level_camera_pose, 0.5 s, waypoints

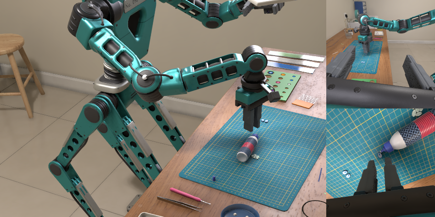R 216 789 1248, 0 100 0, -76 0 -65, 19. L 296 583 1642, -43 7 -90, -88 18 44, 94. Camera 830, -3 50 87, 100 5 0
R554697562500600500424500435019 L574646661457507410412518544094

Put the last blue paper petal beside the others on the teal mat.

R554704562500600500424500435015
